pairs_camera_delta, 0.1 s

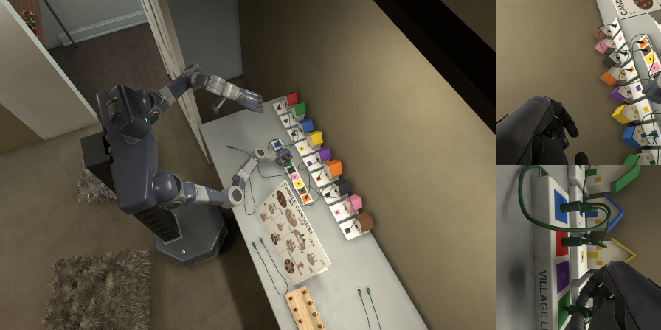R 231 -12 1748, 63 61 48, 55 -79 28, 1, tips 18 35 106, 18 57 108, 6 45 63, -10 43 56, -22 42 51. L 40 -273 1424, 43 -12 90, -78 -55 30, 11, tips 17 -28 106, 18 -65 108, 6 -43 75, -10 -40 66, -22 -39 60. Base. Camera 1607, -3 -45 -89

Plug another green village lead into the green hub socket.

R: position x=-2 y=+0 z=+3 rotation rx=+0.5 ry=-0.5 rz=+0.2 grip=-1 thumb thumb_x=+1 thumb_y=+7 thumb_z=-3 index index_x=+2 index_y=-7 index_z=-4 ring ring_x=+0 ring_y=+0 ring_z=+0 little little_x=+1 little_y=-1 little_z=+1 | L: position x=+0 y=+0 z=+0 grip=+1 thumb thumb_x=+0 thumb_y=+0 thumb_z=+0 index index_x=+0 index_y=+0 index_z=+0 middle middle_x=+0 middle_y=+0 middle_z=+0 ring ring_x=+0 ring_y=+0 ring_z=-1 little little_x=+0 little_y=+0 little_z=+0 | base forward=+0 left=+0 turn_left=+0.0
